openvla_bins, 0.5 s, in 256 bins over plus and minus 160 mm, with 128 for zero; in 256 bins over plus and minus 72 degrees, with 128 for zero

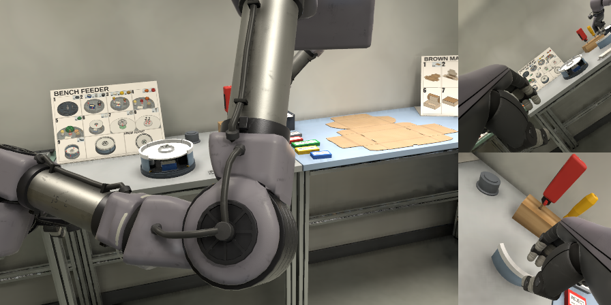R 84 -100 1457, 6 94 34, -23 -31 92, 23, tips 15 28 124, 22 66 126, 5 66 125, -11 40 66, -27 37 59. L -304 119 689, -5 60 80, 18 79 -58, 40, tips 15 -20 124, 23 -75 125, 5 -74 125, -11 -40 66, -27 -37 59. Base. Camera 503, -6 -94 -34

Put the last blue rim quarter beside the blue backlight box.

130 149 139 128 128 128 41 128 131 128 128 126 128 128 125 128 128 128 129 128 128 129 128 128 128 128 128 128 105 128 128 128 128 128 128 128 128 128 128 128 128 128 128 128 128 128 128
